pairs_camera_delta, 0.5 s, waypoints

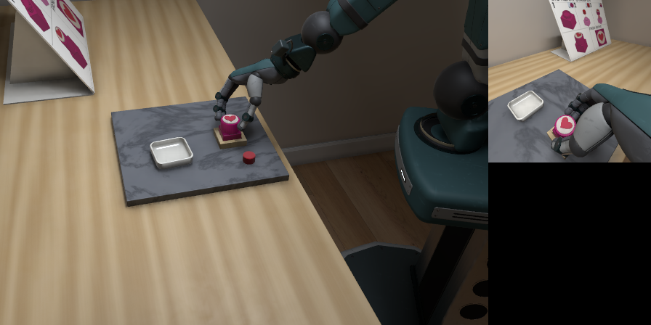R -25 -85 989, -38 92 8, -70 -34 63, 44, tips 16 17 125, 21 76 125, 4 76 125. Camera 628, 5 -77 -64

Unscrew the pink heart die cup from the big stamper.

position x=+0 y=+0 z=+1 rotation rx=+0.6 ry=-0.2 rz=-0.6 grip=-11 thumb thumb_x=+0 thumb_y=+5 thumb_z=+0 index index_x=+0 index_y=-6 index_z=+0 middle middle_x=+0 middle_y=-7 middle_z=+0
